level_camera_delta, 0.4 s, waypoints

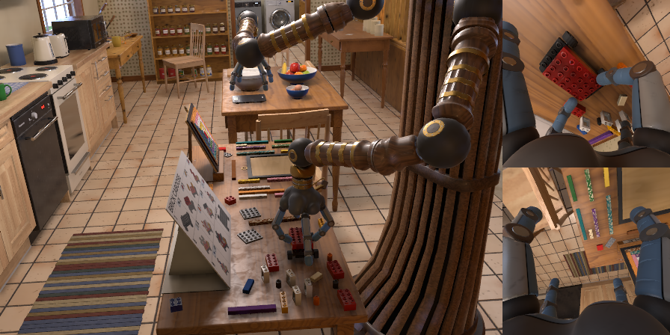R -19 524 2236, 0 100 0, -83 0 -56, 195, tips 0 -110 179, 109 0 179, 0 109 179, -109 0 179. L 122 780 1260, 0 100 -1, 100 0 3, 59, tips 0 39 168, 138 0 164, 0 -40 171, -137 0 165. Base. Camera 1598, -2 39 92, 100 4 0

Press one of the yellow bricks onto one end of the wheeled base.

R500500500t500500500i500500500m500500500r500500500 L501479500500500500499t500500502i507500494m500500499r492500494 B500500500
